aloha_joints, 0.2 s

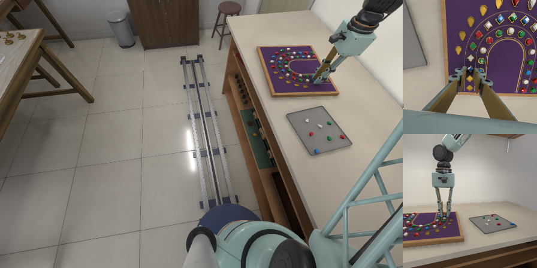R joints -3 44 90 0 46 67, 887 38 48, 1 0 -100, 90 43 1, 23. Torso joints 34. Base. Camera 36 242 625, 41 23 -88, 50 -87 0
[-0.045, 0.769, 1.562, -0.001, 0.803, 1.167, 0.13, 0.034, 0.000, 0.000, 0.000]

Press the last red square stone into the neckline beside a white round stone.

[-0.045, 0.763, 1.559, -0.001, 0.815, 1.167, 0.13, 0.034, 0.000, 0.000, 0.000]
